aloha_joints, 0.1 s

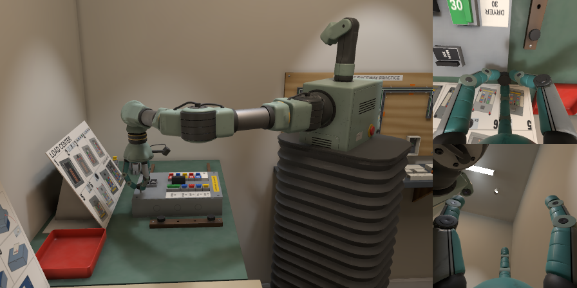R joints -19 21 -11 136 -151 -77 -24, 205 -202 345, -1 15 99, 90 -43 7, 142, tips 0 -82 147, 71 41 147, -71 41 147. L joints 93 74 -97 82 -121 104 143, 449 552 118, 0 0 -100, -98 21 0, 20, tips 0 17 146, 16 -9 146, -16 -9 146. Torso joints 387. Base. Camera -494 1253 604, 63 -72 -29, -75 -66 1
[1.626, 1.292, -1.694, 1.433, -2.118, 1.821, 2.494, 0.14, 0.000, 0.017, 0.146, 0.016, -0.009, 0.146, -0.016, -0.009, 0.146, -0.334, 0.360, -0.186, 2.376, -2.629, -1.349, -0.424, 1.00, 0.000, -0.082, 0.147, 0.071, 0.041, 0.147, -0.071, 0.041, 0.147, 0.387, 0.000, 0.000, 0.000]

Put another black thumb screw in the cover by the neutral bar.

[1.580, 1.250, -1.679, 1.351, -2.093, 1.770, 2.646, 0.04, 0.000, 0.003, 0.139, -0.002, 0.002, 0.135, 0.002, 0.001, 0.135, -0.335, 0.360, -0.187, 2.375, -2.629, -1.352, -0.424, 1.00, 0.000, -0.082, 0.147, 0.071, 0.041, 0.147, -0.071, 0.041, 0.147, 0.387, 0.000, 0.000, 0.000]
